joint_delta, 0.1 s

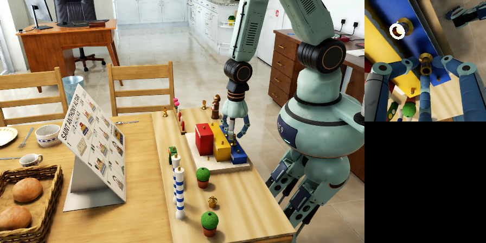R joints -6 22 140 -5 11 -109, 293 31 103, 0 0 -100, -49 87 0, 29, tips 0 -23 147, 20 11 147, -19 11 146. Torso joints 284. Base. Camera 636 922 663, -15 -87 -47, -98 18 -2

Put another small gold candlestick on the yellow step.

R500496501501503499501t500500500i500500500m500500500
